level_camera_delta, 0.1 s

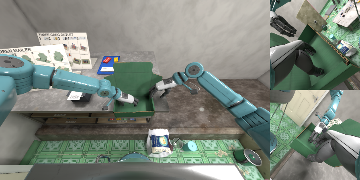R 133 432 312, -13 99 1, -99 -13 0, 45, tips 15 21 125, 22 83 126, 4 79 127. L -42 524 308, 1 98 18, -100 1 -3, 68, tips 14 -7 124, 21 -90 125, 4 -89 125. Base. Head 0 50. Camera 1392, 0 77 64, 100 0 0

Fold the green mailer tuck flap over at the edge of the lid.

R519476508502508532515t500491500i499502499m500505499 L496511499499500500501t501502500i501501500m500500500 B500500500
